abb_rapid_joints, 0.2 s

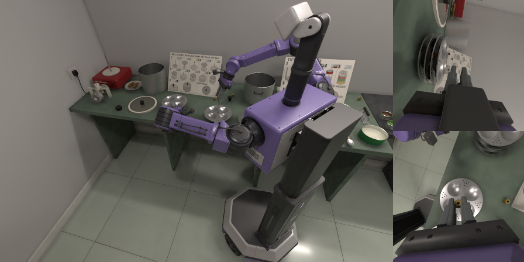R joints 124 27 53 97 116 53 -38, 537 -31 172, 13 40 -91, 95 -30 0, 16. L joints 103 38 35 94 -54 63 45, 693 218 119, 97 -22 -2, 2 -1 100, 13. Torso joints 698. Base. Camera -289 617 871, 63 -36 -69, -54 -84 -6
T_ROB_R: MoveAbsJ [123.5,27.4,52.9,96.7,115.7,53.4,-38.4], vmax, fine, tool0;
T_ROB_R: g_MoveTo 16.2;
T_ROB_L: MoveAbsJ [102.9,38.1,35.0,93.9,-54.0,63.4,45.0], vmax, fine, tool0;
T_ROB_L: g_MoveTo 12.7;
Set_torso [698.3];
Set_base [0.0,0.0,0.0];

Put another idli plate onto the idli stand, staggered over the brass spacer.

T_ROB_R: MoveAbsJ [122.3,27.3,52.4,96.9,115.1,51.7,-37.8], vmax, fine, tool0;
T_ROB_R: g_MoveTo 0.1;
T_ROB_L: MoveAbsJ [100.8,37.0,35.1,91.9,-55.0,64.3,45.9], vmax, fine, tool0;
